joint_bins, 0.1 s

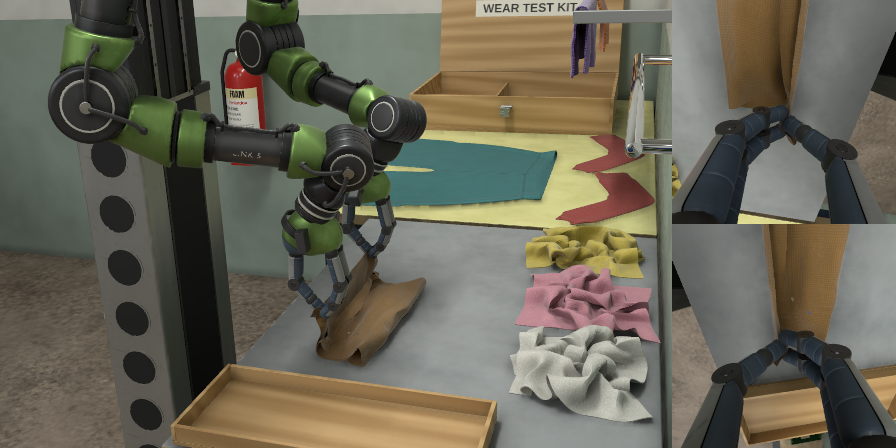R joints -23 -24 103 14 -110 24, 229 -137 876, 11 0 -99, 99 0 11, 0, tips 0 -6 145, 12 4 146, -12 4 146. L joints -30 -21 100 18 -110 31, 232 105 876, 9 0 -100, -100 0 -9, 0, tips 0 7 145, 12 -5 147, -12 -4 147. Torso joints 824. Base. Camera 628 -1185 1405, -32 89 -34, 95 32 -5

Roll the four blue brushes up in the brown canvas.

129 128 129 128 127 127 0 128 128 128 128 128 128 128 128 128 129 129 129 128 126 128 0 128 128 128 128 128 128 128 128 128 128 128 128 128
